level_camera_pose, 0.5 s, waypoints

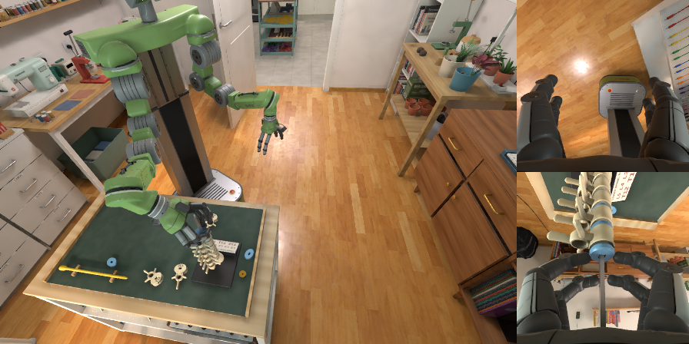R -183 612 353, 64 77 1, -1 0 100, 28, tips 18 -23 131, 18 21 131, -18 14 130, -18 -13 130. L 20 783 946, 0 100 0, -63 0 -77, 126, tips 18 74 147, 18 -74 147, -18 -74 147, -18 74 147. Base. Camera 877, -4 72 69, 100 6 0
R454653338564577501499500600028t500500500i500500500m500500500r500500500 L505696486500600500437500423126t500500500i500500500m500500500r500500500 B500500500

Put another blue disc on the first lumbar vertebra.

R454653338564577501499500600033t500498500i500503500m500502500r500498500
